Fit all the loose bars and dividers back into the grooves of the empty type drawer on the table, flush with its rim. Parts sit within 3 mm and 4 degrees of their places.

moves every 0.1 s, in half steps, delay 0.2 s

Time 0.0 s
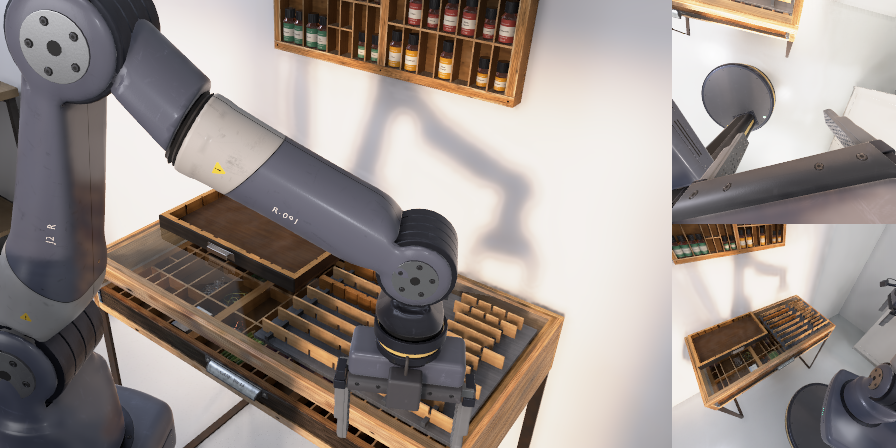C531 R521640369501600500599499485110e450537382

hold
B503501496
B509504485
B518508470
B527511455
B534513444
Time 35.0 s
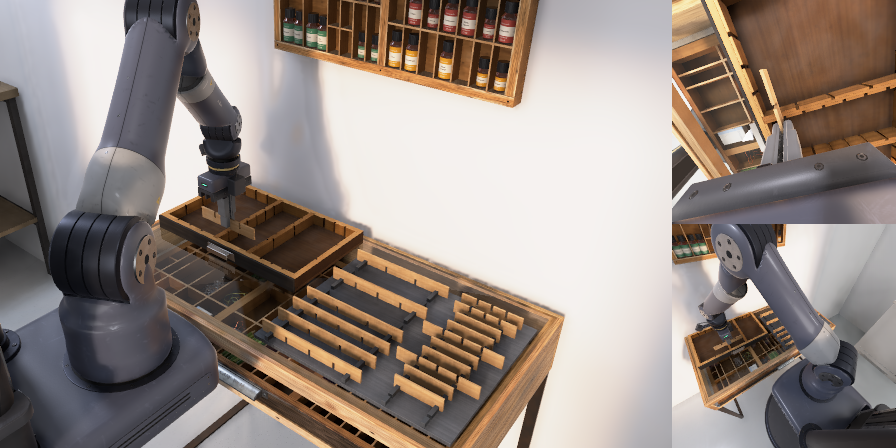C531 R445683554500600500561500580003e436563497

R467506544
R477504529
R486504520
R493502510
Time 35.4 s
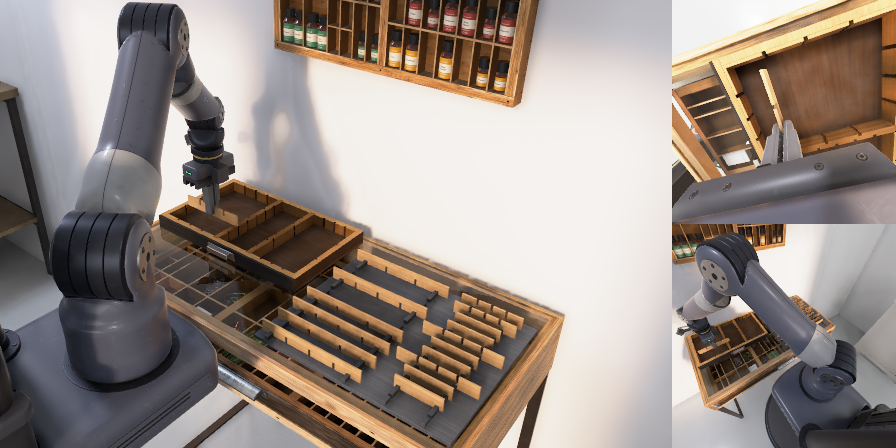C531 R435684567500600500561500580003e431571503

hold
R499498497
hold
hold
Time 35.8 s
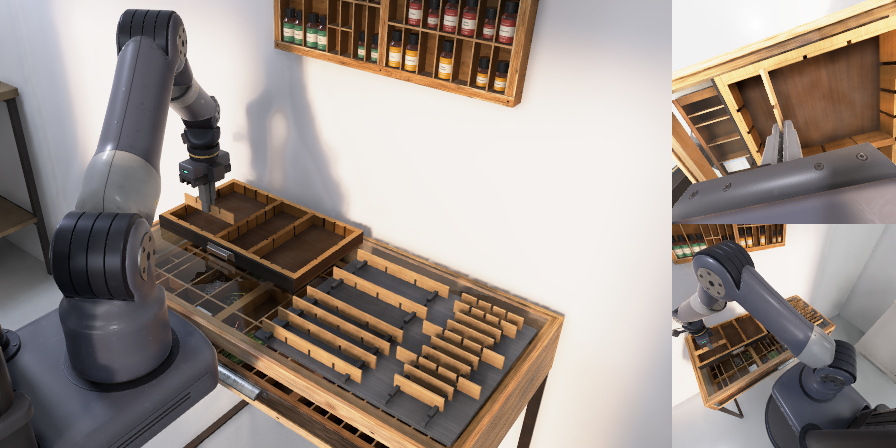C531 R433685570500600500561500580003e430573505

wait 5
R499500497
R497502496501500498500
R497502496
R499500497
R501506498
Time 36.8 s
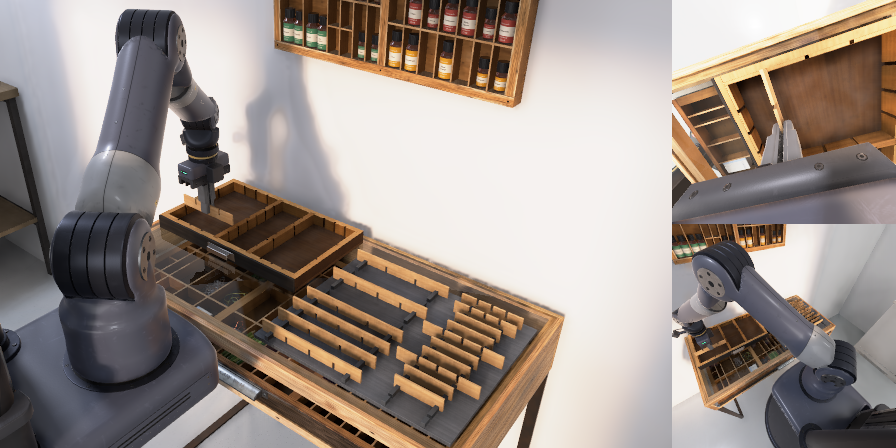C531 R432686570500600500561500580003e430573505

R501512498
R501508498
hold
hold
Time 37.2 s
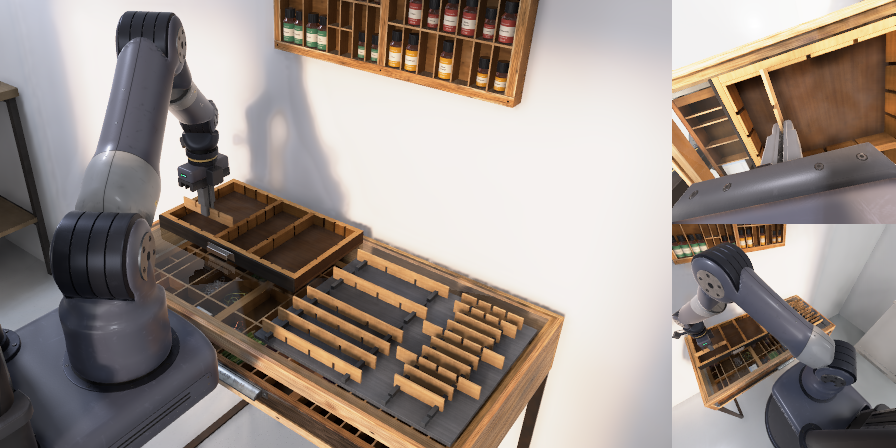C531 R432687570501600500561499580003e429574506

R501508498
R501516498
R501522498
R501524498
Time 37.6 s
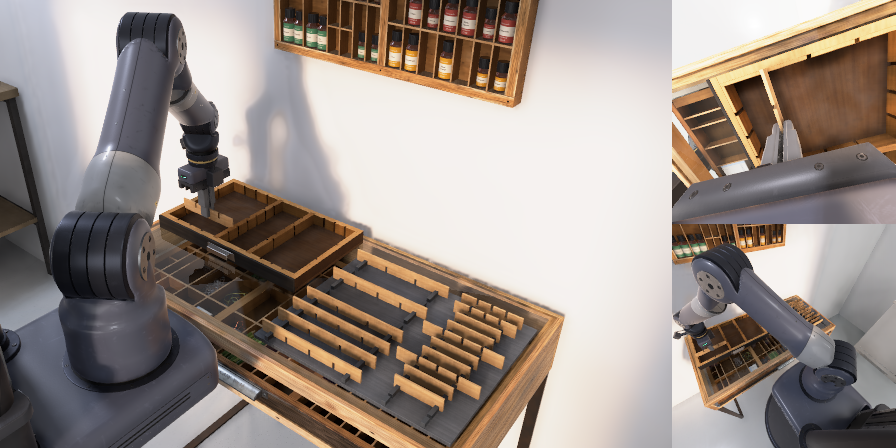C531 R432688570500600500561499580003e429574506

R501522498
R501518498
R501510498
hold
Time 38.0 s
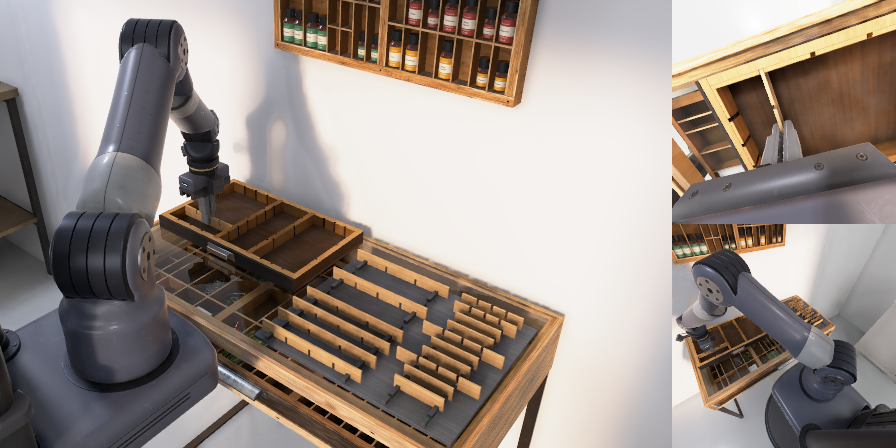C531 R432693570500600500561500580004e430577508

hold
R499508497500500500514
R499506497
R501502498
hold
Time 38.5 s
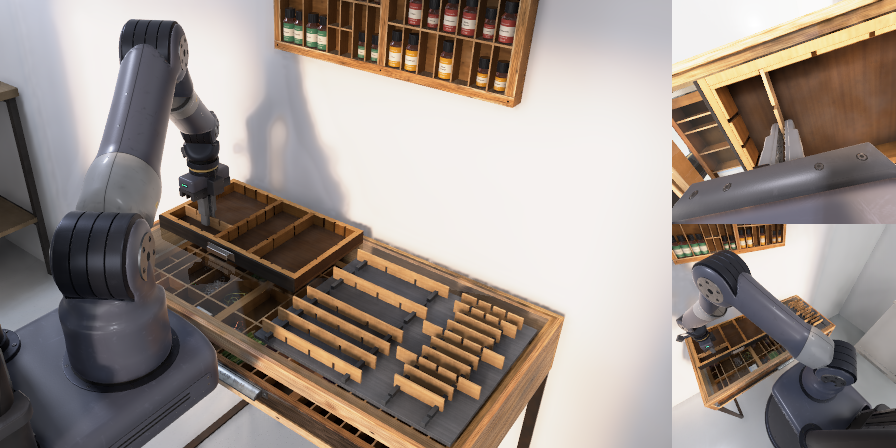C531 R432694570500600500561500580011e430578508

R502494496
hold
R501482498
R500460500
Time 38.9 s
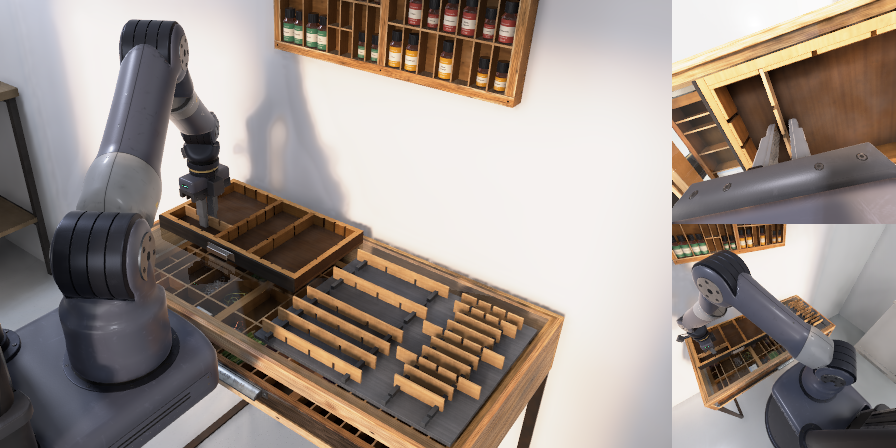C531 R432693570500600500561500580017e430578508

R504450496
R512460486
R525474472
R537486458
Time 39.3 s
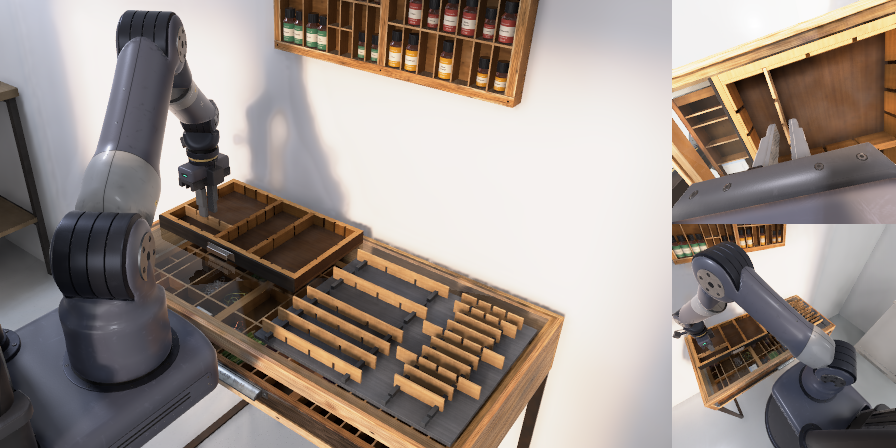C531 R433686570500600500561499580017e430574505

R553494444
R564498431
R572498424
R573498420
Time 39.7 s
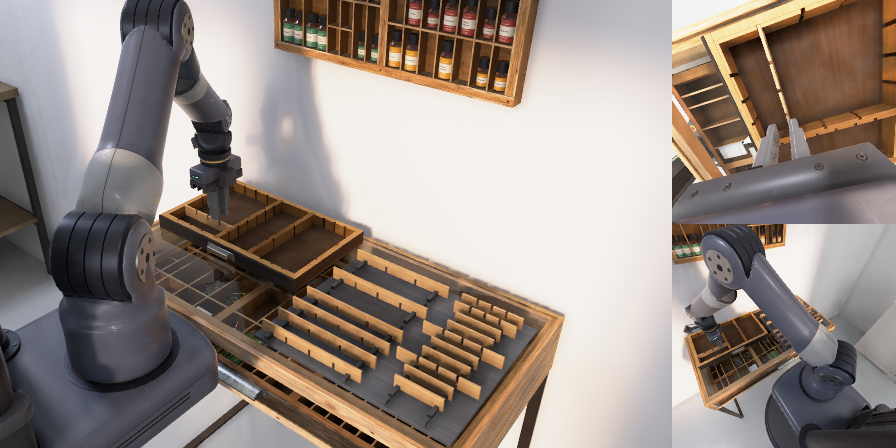C531 R443683560500600500561499580017e434567500

R574498419
R573498420
R572498422
R573498420
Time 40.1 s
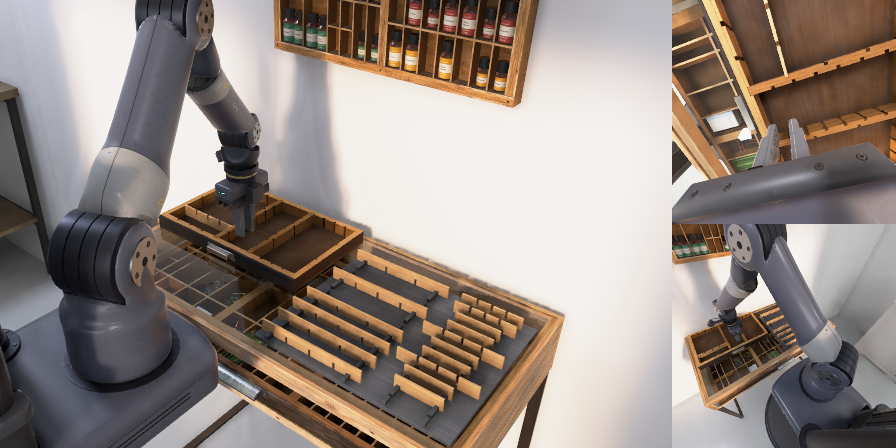C531 R459683542500600501561499580017e443560492

R572498422
R573500420
R572500422
R572498422
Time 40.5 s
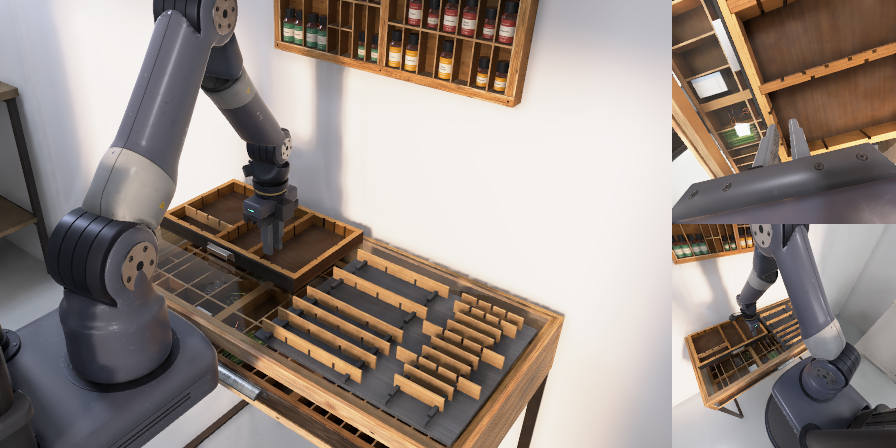C531 R475683525500600501561499580017e452555484

R572498422
R572498422500500500500
R572500424
R572500422
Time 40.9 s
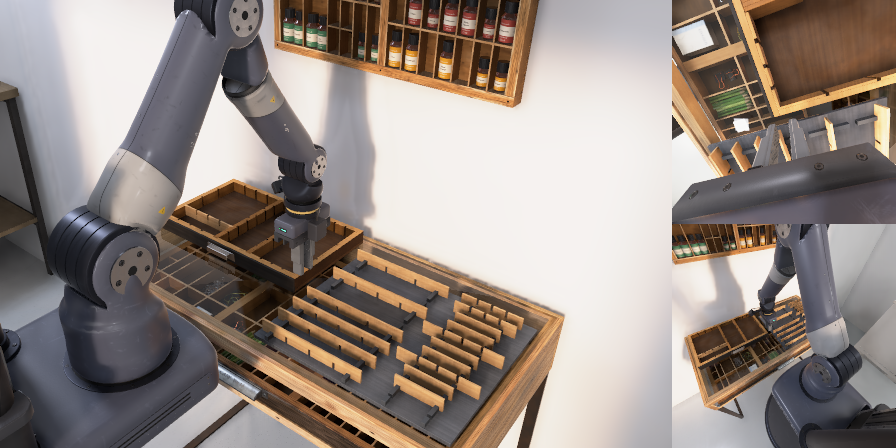C531 R491683508500600501561499580017e462553475

R572500424
R572498422
R572498424
R572500424
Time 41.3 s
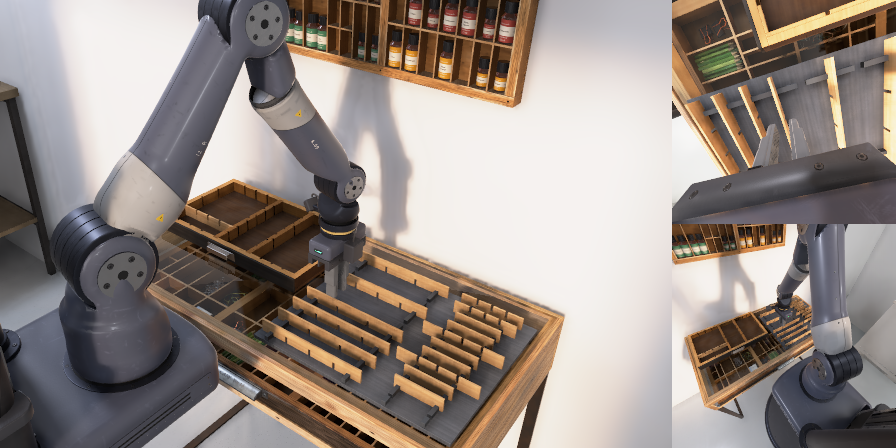C531 R508684491500600501561499580017e472553465

R572500422
R572498422
R572498424
R574500423
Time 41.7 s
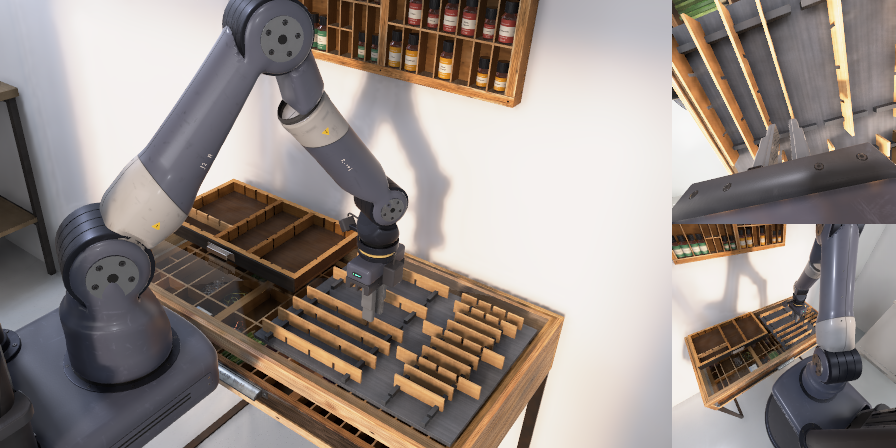C531 R524683474500600501561499580017e480555455

R570502428
R558502437
R547502450
R536504460
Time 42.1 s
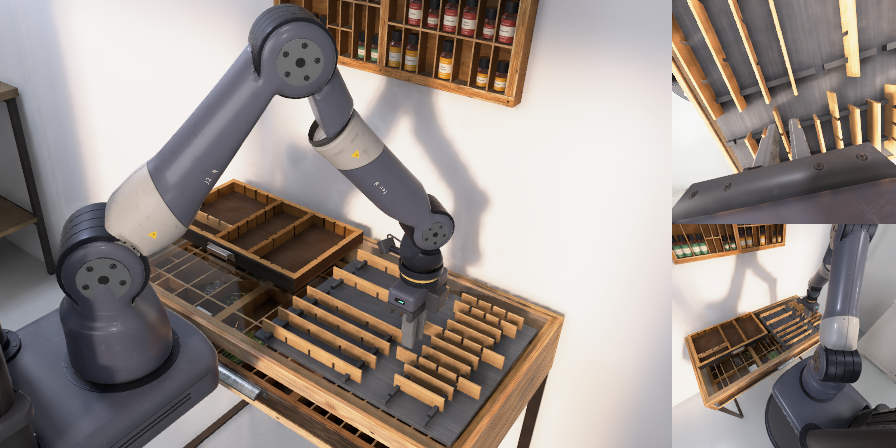C531 R540684458500600501561499580017e488558446

R527504469
R517504479
R509502491
R504500497
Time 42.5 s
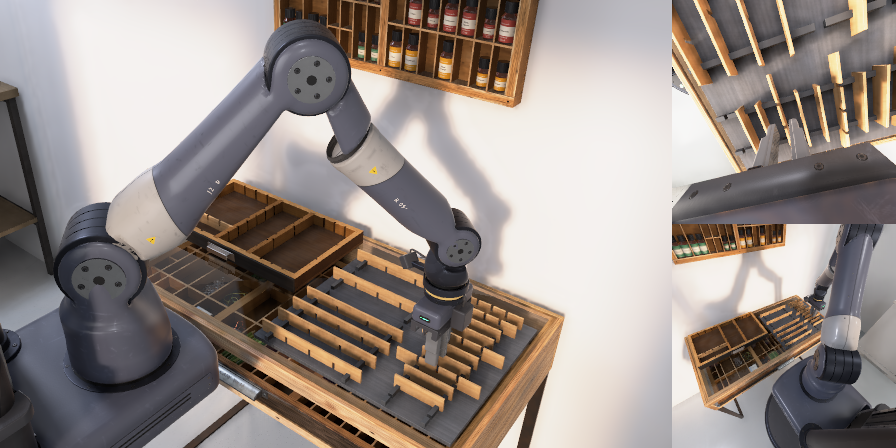C531 R547685449500600501561499580017e493562440

hold
hold
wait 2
R497508501
R497528501
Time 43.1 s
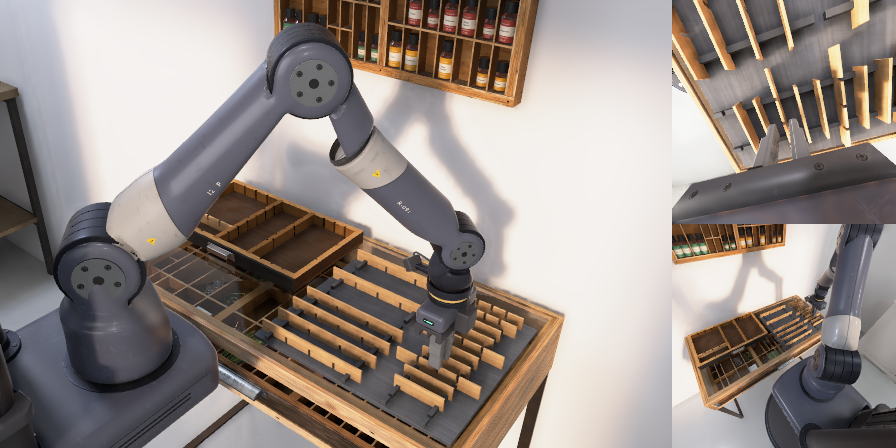C531 R548685449501600500561499580017e494562440

R497536501
R499528502
R499514502500500500483
R498506499
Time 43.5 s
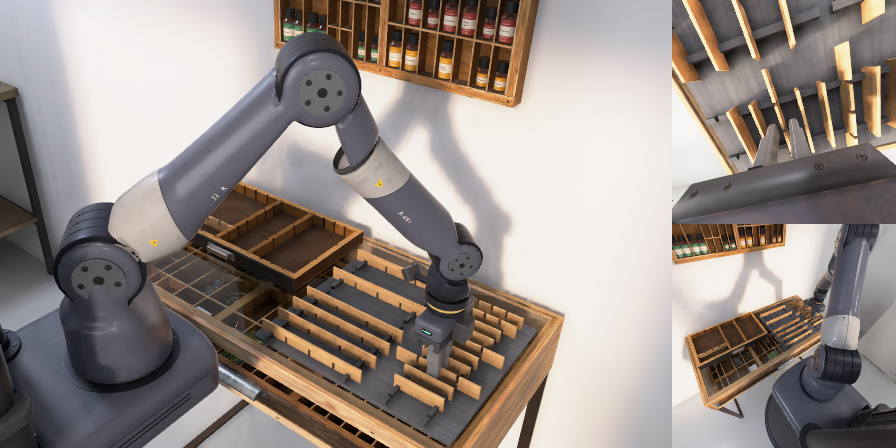C531 R548691449501600500561499580017e496565440

R498502499
hold
hold
hold
